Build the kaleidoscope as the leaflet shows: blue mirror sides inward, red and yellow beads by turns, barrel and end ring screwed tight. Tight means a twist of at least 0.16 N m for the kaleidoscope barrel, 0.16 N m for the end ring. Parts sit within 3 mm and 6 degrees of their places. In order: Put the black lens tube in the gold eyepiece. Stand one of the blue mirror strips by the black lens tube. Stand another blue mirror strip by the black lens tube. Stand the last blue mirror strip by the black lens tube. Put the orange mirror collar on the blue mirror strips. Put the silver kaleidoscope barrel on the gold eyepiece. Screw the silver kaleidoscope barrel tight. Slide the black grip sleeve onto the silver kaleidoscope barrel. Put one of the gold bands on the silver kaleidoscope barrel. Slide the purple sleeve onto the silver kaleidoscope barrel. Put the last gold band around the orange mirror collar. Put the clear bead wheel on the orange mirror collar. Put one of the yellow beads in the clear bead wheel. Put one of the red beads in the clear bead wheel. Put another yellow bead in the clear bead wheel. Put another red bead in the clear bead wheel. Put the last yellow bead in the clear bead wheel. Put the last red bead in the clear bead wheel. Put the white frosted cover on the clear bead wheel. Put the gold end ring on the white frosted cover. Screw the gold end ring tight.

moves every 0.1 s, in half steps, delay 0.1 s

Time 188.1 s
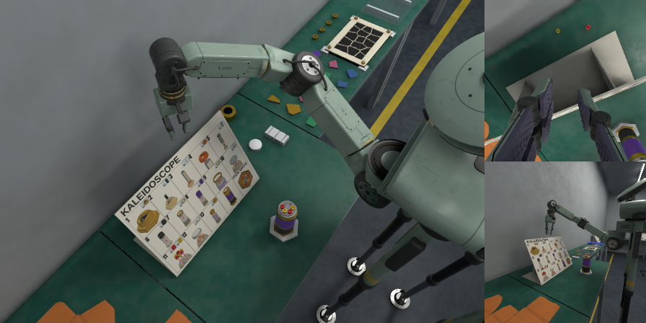C559 R451698397492600497591509540028e536674421

R452606529510520495500
R461610521508520495500
R467616518508518495500
R471616516508516497500
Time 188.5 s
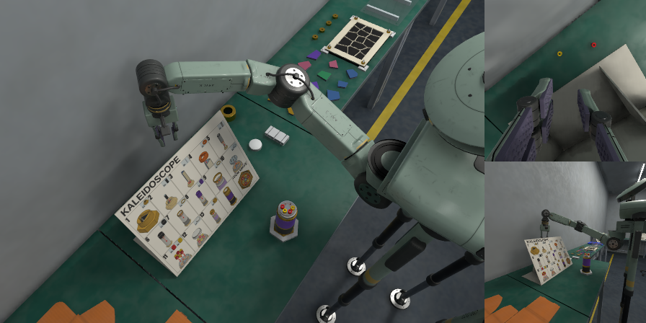C559 R440719404495600504596503527028e528683419

R477608514506514498500
R481598513504512498500
R485572509504508500500
R490550507
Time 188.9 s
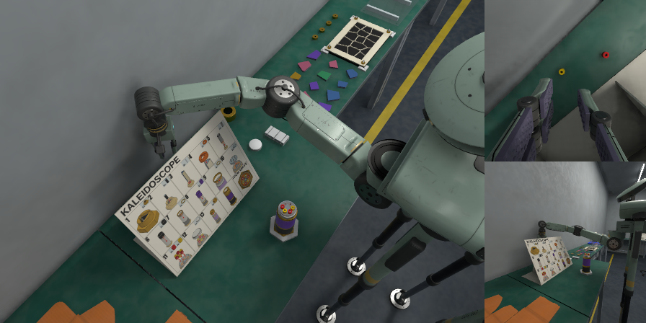C559 R435742407499600508599500516028e524693419

R496522504
hold
hold
hold
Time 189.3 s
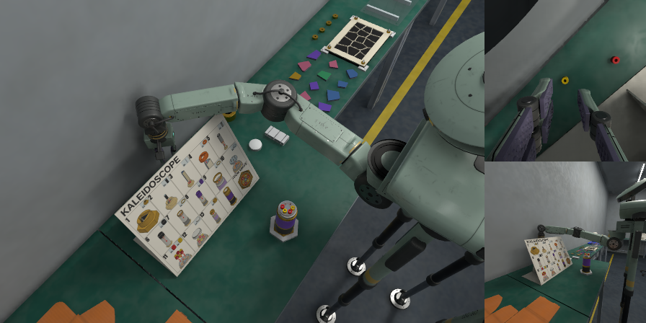C559 R434749408499600509599500515028e523697419

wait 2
Re504476496
Re505456490
Re505448484
Re503450480
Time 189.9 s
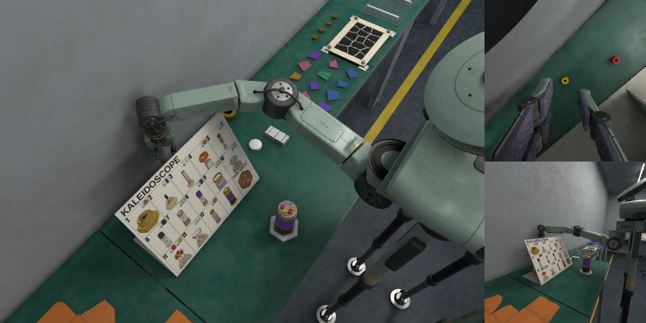C559 R434749408499600509599500515028e523692418

R500500500e502450478
Re500454474
Re500456472
Re500460470
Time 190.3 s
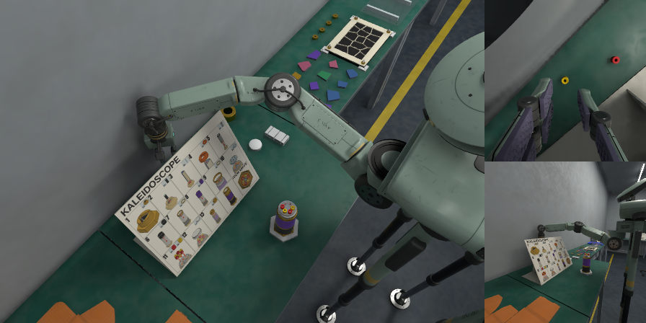C559 R434749408499600509599500515028e524681413

Re498462466
Re495464464
Re496472470
hold
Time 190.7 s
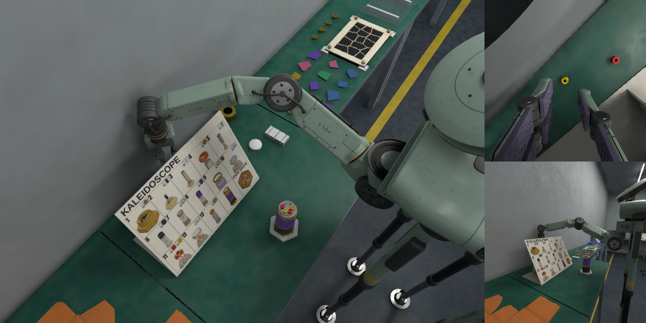C559 R434749408499600509599500515028e524673406

hold
hold
R500506500
R500516500
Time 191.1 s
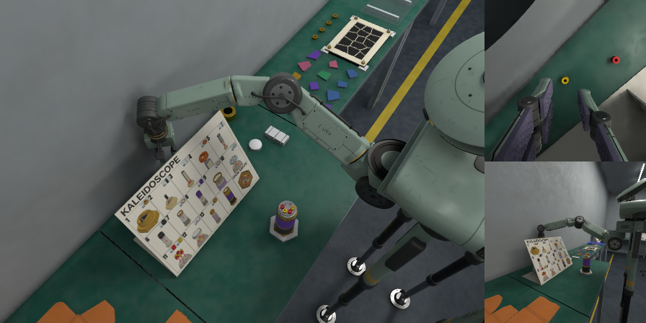C559 R434749408499600509599500515028e523672404

R500532500
R500548500
R500558500
R502562500
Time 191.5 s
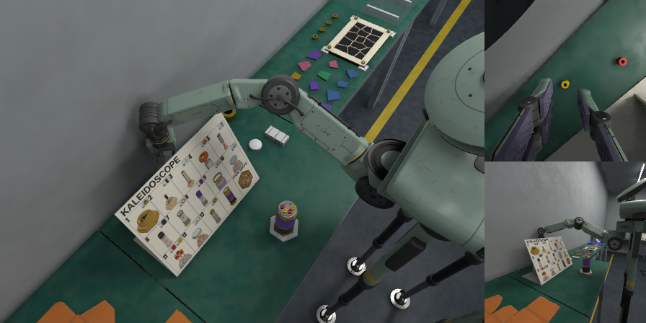C559 R434757408499600509599500515028e522674405

R502554500498502500500
R500538500
R500522500500500500480
R500510498
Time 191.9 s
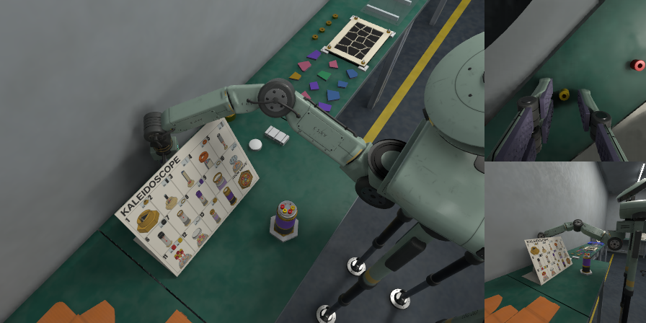C559 R434767408499600508599500514028e521679407

hold
hold
hold
hold
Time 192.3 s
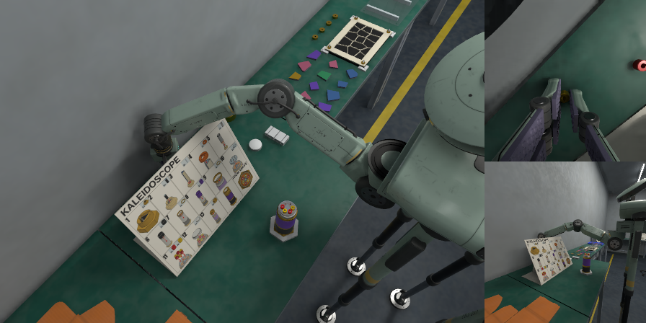C559 R434768408499600509599500514009e521680407

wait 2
R500494500
R500484500
R500468500
R500452500
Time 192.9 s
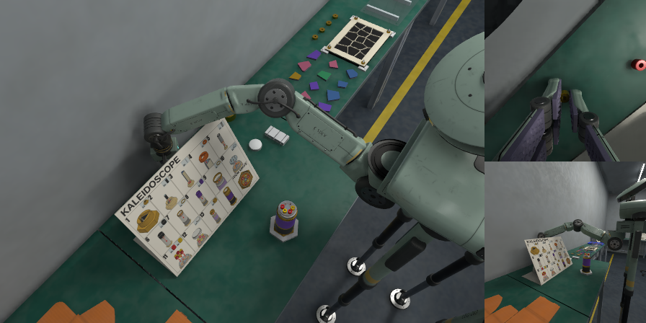C559 R434766408499600509599500514009e521679407

R500440500
R500436500
R500446500500500500500
R500462500
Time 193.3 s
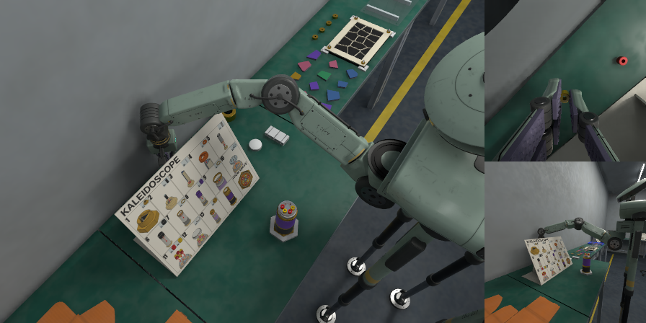C559 R434754408499600509599500514009e523674406

R500478500
hold
hold
hold
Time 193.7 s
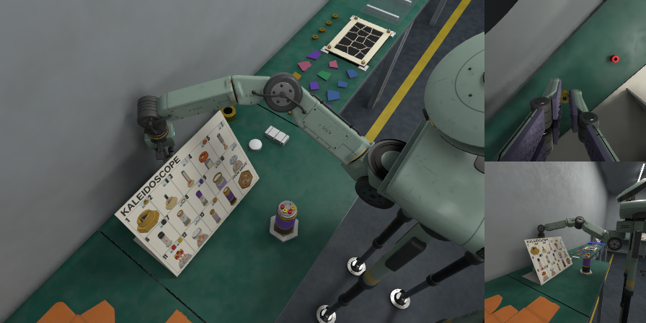C559 R434749408499600509599500514009e524672406

R500484500500500502500
R500464500500500506500e517490515
R502434500501500512500e534482530
R506412500501500518500e547476539
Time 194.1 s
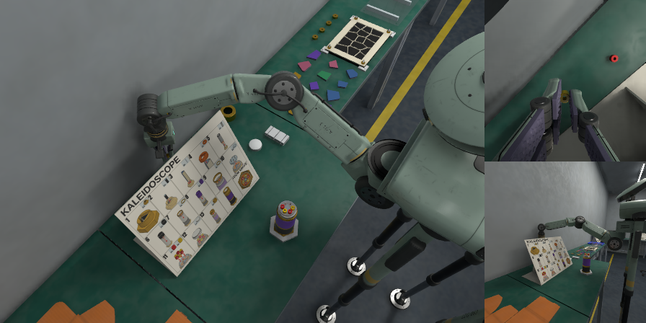C559 R434745408497600509599502514009e525671407

R512392495501500520500e555476542
R522384492501498518500e553484542
R531388488499498512500e547490539
R541392481499500508500e541498535
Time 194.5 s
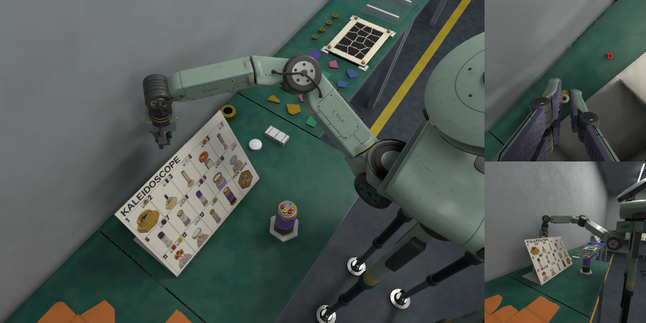C559 R436724407483598510598515515009e536667415

R556402472498500504500e535508538
R570416465e529520538
R583432458496500496500e523528538
R593452451495500492500e528518530
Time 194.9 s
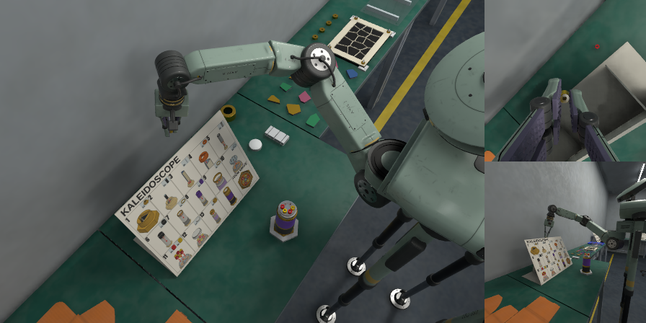C559 R448702402478597509597520515009e544667424

R598474445495500490500e538498523
R604490438495500488500e541490519
R606506438495500486500e541492517
R602520441495500484500
